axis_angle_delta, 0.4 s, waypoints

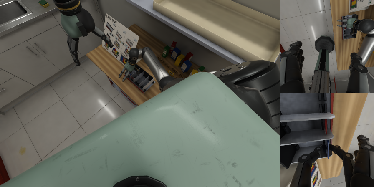R 603 -218 70, 16 20 -97, -28 95 15, 0, tips 0 -10 145, 23 85 142, 0 8 147, -23 84 142. L 484 -39 503, 0 0 -100, 0 -100 0, 126, tips 0 76 145, 23 -74 147, 0 -74 147, -23 -74 147. Base. Head -31 66. Camera 107 -32 819, 35 -21 -91, -52 -86 0

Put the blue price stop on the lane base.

right position: -0.1 0.0 -0.3; rotation: 0.14 0.09 0.99 0.7; gripper: 0.0; thumb: 0.0 0.5 -0.2; index: 0.0 0.0 0.0; middle: 0.0 -0.6 -0.2; ring: 0.0 -0.1 0.0
base: 0.0 0.0 0.0
